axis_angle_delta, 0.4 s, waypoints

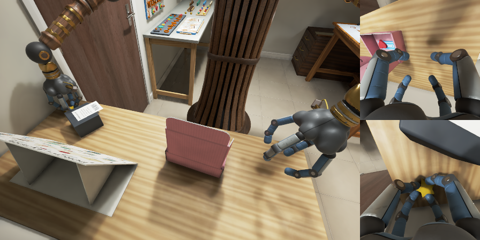R 680 -772 817, 1 0 -100, 57 -82 1, 29, tips 0 -13 178, 32 0 178, -1 35 178, -18 1 177. L 808 158 955, 7 -36 -93, -57 75 -33, 82, tips 0 51 179, 51 0 178, 0 -51 178, -51 0 179. Base. Camera 1153 -66 1396, -66 -18 -73, -26 96 0

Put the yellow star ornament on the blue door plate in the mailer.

right position: 0.0 0.2 0.2; rotation: -0.25 0.94 -0.23 0.4; gripper: 1.4; thumb: 0.0 0.6 -0.3; index: -1.1 0.0 -0.4; middle: 0.1 -1.2 -0.4; ring: 0.8 -0.1 -0.5
left position: 0.0 0.0 0.0; gripper: 8.2; thumb: 0.0 -0.1 0.0; index: 0.0 0.0 0.0; middle: 0.0 0.0 0.0; ring: 0.0 0.0 0.0
base: 0.0 0.0 0.0
